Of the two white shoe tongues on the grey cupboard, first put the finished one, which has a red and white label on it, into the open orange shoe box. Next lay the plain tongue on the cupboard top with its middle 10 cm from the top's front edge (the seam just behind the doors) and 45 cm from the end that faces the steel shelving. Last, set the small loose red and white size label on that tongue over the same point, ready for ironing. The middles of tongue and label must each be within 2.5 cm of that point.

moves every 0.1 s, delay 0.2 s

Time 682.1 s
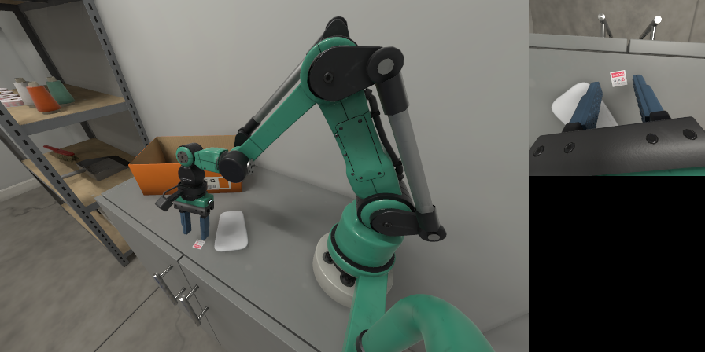C537 R459592314492596475405500530036

R499501498494500502500
R499500499497500501500
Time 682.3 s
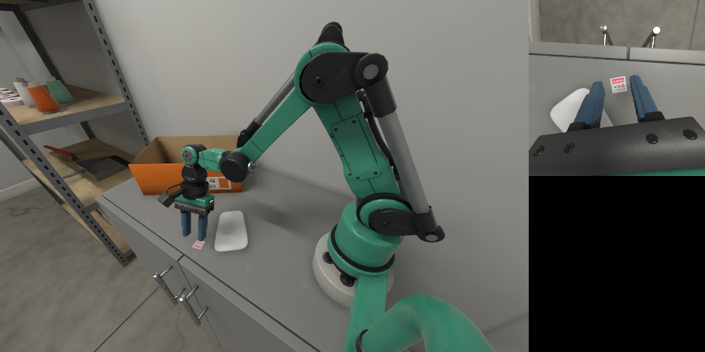C537 R458592313489593465405500530030

hold
hold
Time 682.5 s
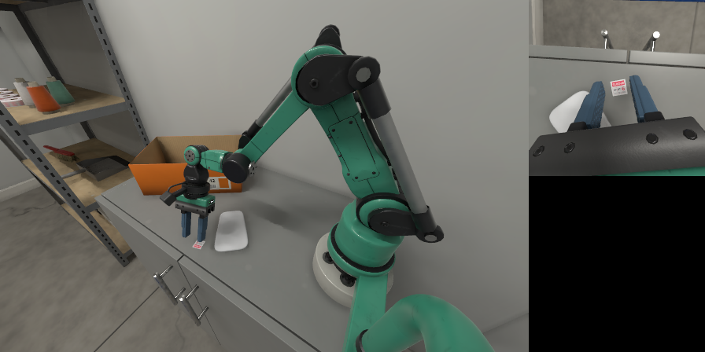C537 R458592312487591460405500530029

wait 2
R500505500
R501509500
R501513500
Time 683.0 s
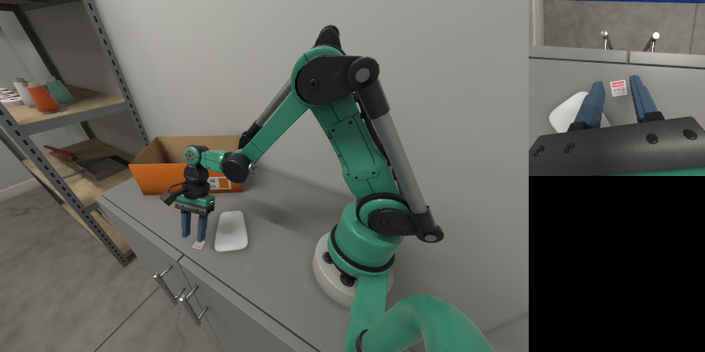C537 R457592312487591460405500530029

R500514500
R500511500
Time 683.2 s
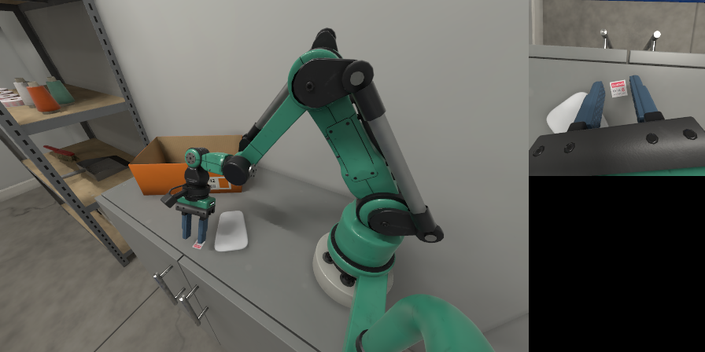C537 R458594312487591460405500530029

R500508500
R500505500
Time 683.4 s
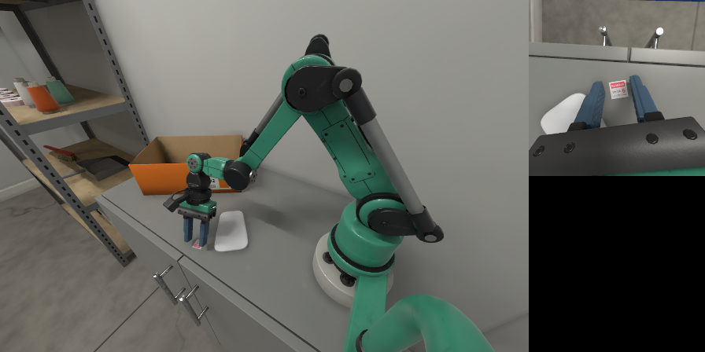C537 R458597312487591460405500530029

R500503500
hold
